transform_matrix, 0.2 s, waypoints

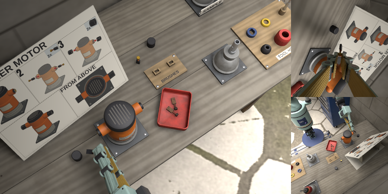R 731 464 116, 89 -8 -46, 45 35 82, 10. Base. Camera 536 493 1059, 27 -22 -94, -55 -83 4
matrix: -0.094 0.453 0.886 0.731 0.932 0.352 -0.082 0.464 -0.349 0.819 -0.456 0.116; gripper: 0.010
base: 0.000 0.000 0.000

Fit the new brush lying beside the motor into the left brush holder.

matrix: 0.124 0.414 0.902 0.738 0.981 0.086 -0.175 0.473 -0.150 0.906 -0.395 0.118; gripper: 0.000
